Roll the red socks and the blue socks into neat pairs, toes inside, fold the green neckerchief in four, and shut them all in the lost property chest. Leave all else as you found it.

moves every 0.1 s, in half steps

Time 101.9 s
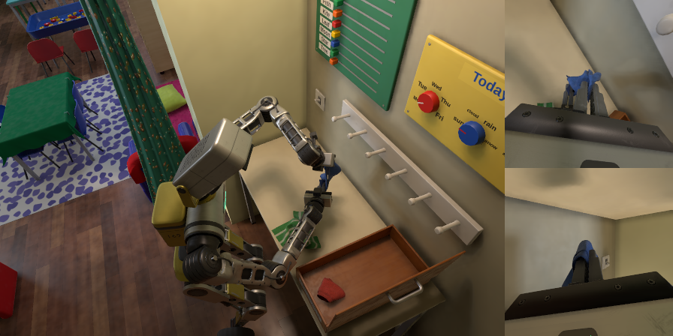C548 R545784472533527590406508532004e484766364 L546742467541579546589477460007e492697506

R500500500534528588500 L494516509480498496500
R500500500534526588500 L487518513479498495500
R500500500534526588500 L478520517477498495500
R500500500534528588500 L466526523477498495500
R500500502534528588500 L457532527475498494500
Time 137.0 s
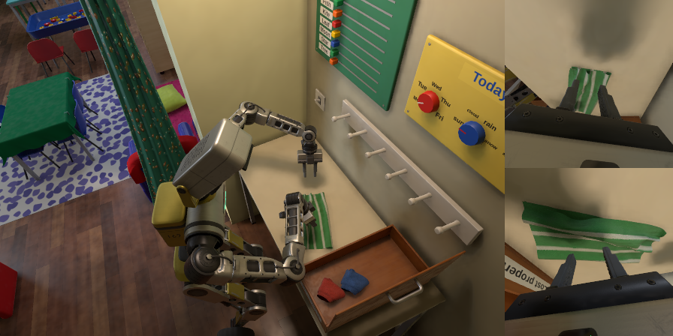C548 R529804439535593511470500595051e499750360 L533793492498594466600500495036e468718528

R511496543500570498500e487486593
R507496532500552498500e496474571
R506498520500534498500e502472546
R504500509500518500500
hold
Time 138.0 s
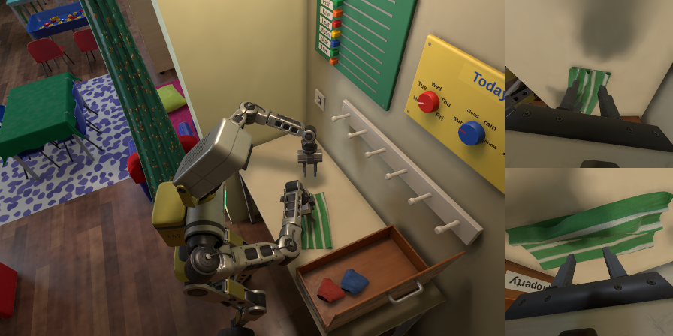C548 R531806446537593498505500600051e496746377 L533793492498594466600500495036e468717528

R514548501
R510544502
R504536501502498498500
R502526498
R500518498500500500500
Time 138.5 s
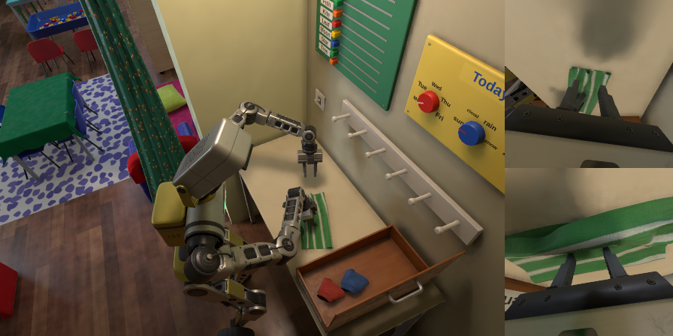C548 R533816446538593499503500600051e494750378 L533793492498594466600500495036e468717528

R500508500
hold
hold
R500504500500500500490
R500504500500500500490
R500504500500500500490
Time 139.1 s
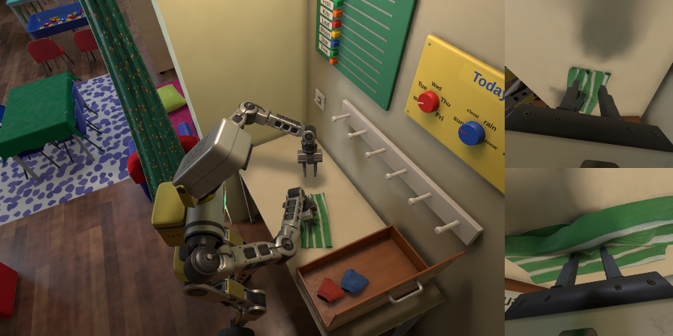C548 R533817446538593499503500600041e493750379 L533793492498594466600500495036e468717528

R498504500500500502497
hold
hold
R500504500
hold
R500504500500500500490
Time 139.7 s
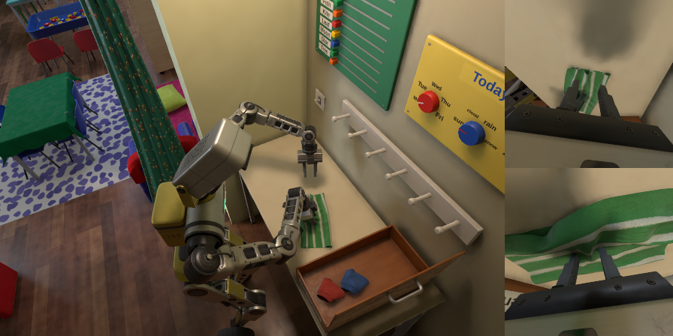C548 R533817446537593499503500600038e493750379 L533793492498594466600500495036e468717528

R500504500500500500490
R498504498500500500494
hold
hold
hold
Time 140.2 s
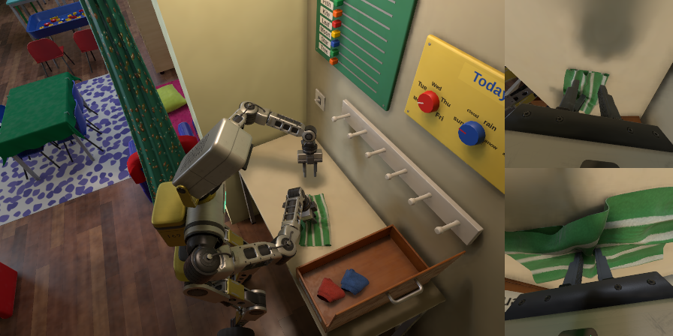C548 R533817446538593499503500600023e493750379 L533793492498594466600500495036e468717528

R500504500500500502490
R500502500500500502490
R500502500500502500497
hold
R498502500500500500500
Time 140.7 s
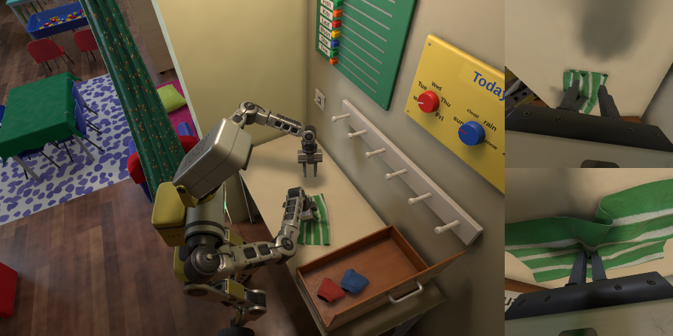C548 R533817446538593499503500600011e493750379 L533793492498594466600500495036e468717528

hold
R500502500500500500495
R500502500500500500495
hold
hold
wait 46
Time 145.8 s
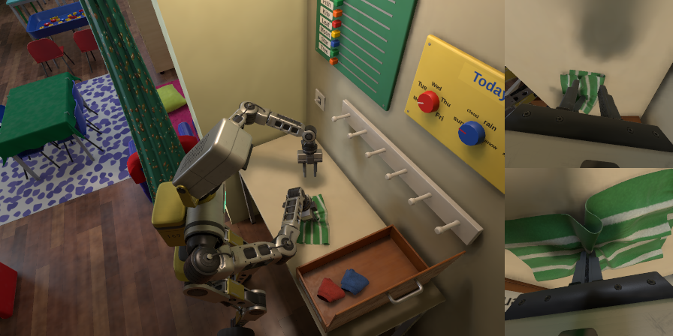C548 R533817446538593499503500600003e493750379 L533793492498594466600500495036e468717528

R498496498
R498486498
R500466500
R502440500
R502420500500498500500
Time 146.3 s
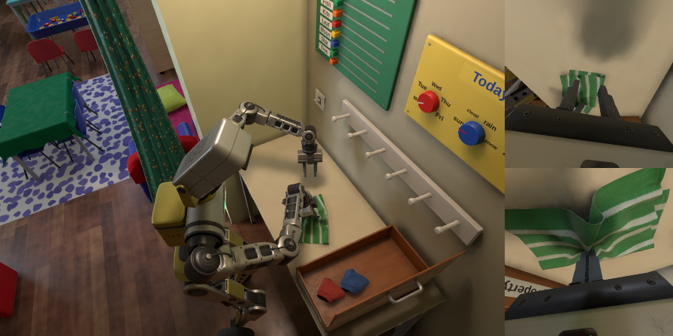C548 R533807446538593499503500600003e496747377 L533793492498594466600500495036e468717528

R500406500500494500500
R502402498500488498500
R512402494501484496500
R525414489501478496500
R541428483499472496500
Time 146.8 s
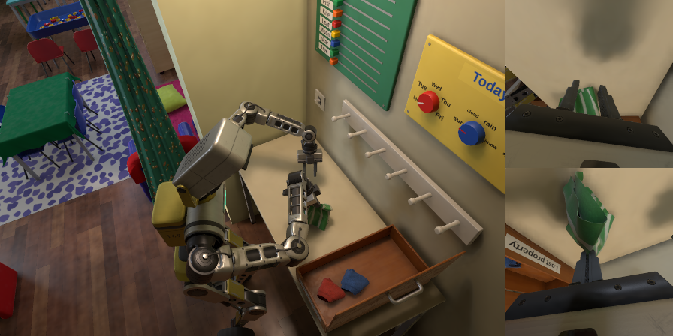C548 R537783444540592505488499599003e503737371 L533793492498594466600500495036e468717528

R543448481499474494500
R535464483501480496500
R521480490500488498500
R511492496
hold
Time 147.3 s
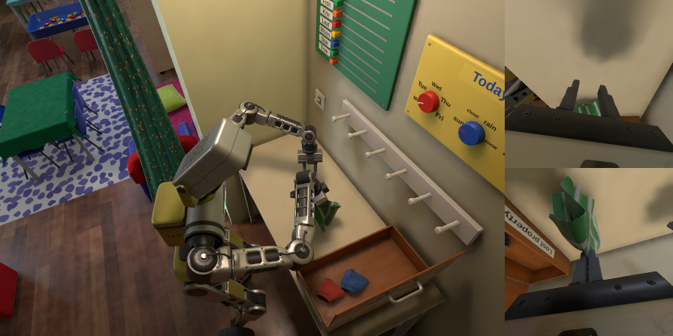C548 R543776441541590511475500597003e506732365 L533793492498594466600500495036e468717528

hold
hold
hold
hold
R498502500
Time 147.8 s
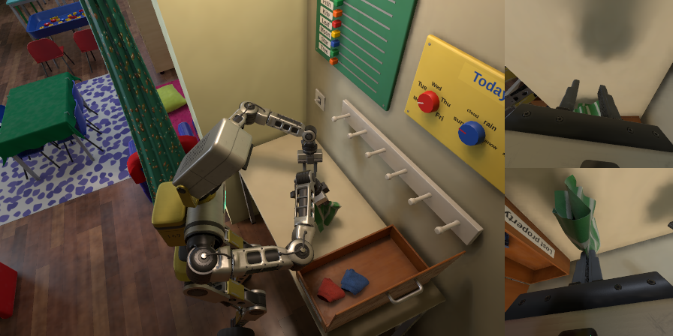C548 R543776441541590511475500597003e506732365 L533793492498594466600500495036e468717528

hold
hold
hold
hold
hold
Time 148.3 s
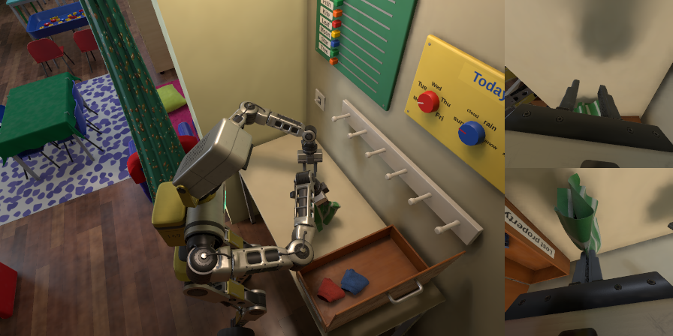C548 R543776441541590511475500597003e506732365 L533793492498594466600500495036e468717528

hold
hold
hold
hold
hold
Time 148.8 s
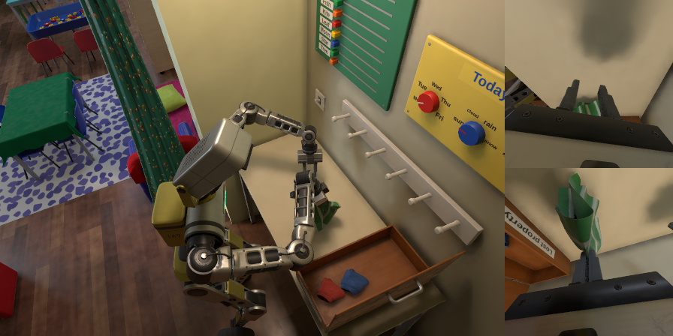C548 R543776441541590511475500597003e506732365 L533793492498594466600500495036e468717528

hold
hold
hold
hold
hold
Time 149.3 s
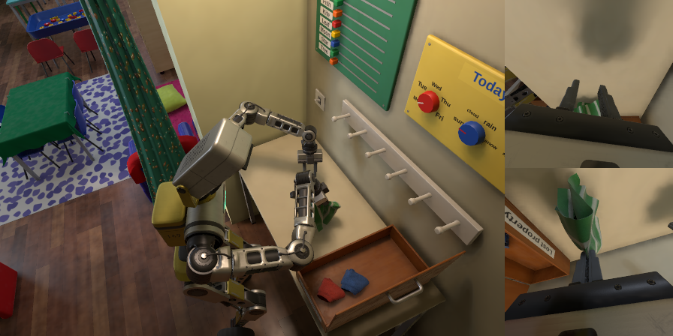C548 R543776441541590511475500597003e506732365 L533793492498594466600500495036e468717528

hold
hold
hold
hold
R512502494500498500500
R525504487500496498500
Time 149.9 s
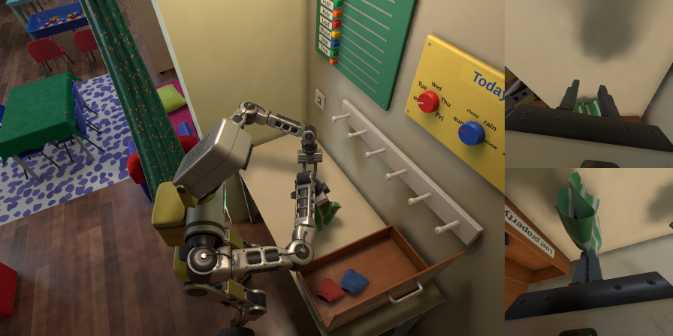C548 R545777441541590511475500597003e506732365 L533793492498594466600500495036e468717528

R547506476500494498500
R563508467500492498500
R581510459500492498500
R593512453502490498500
R592516447502490498500
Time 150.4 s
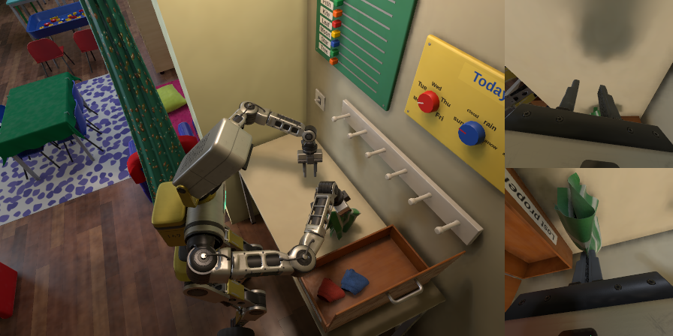C548 R565779431542590515467500594003e507731359 L533793492498594466600500495036e468717528

R583520441500492498500
R566524435498494498500
R553526430
R542528425498498498500
R534528422497500497500
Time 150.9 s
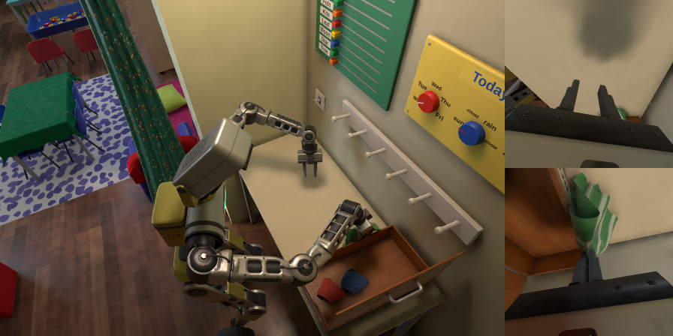C548 R579785414542589516463501593003e507732353 L533793492498594466600500495036e468717528

R530528421493500496500
R528524420489500495500
R530522423487500495500
R529524425485500495500
R527530426483500492500
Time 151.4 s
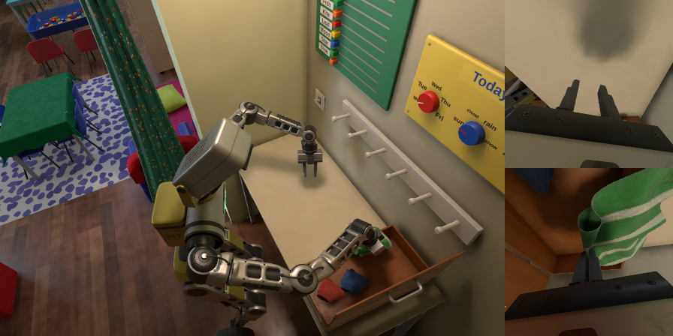C548 R588793392546588506464513592003e507734345 L533793492498594466600500495036e468717528

R526534430481500492500
R525538436481500492500
R521542443479500493500
R520542447479500493500
R519538453481500492500
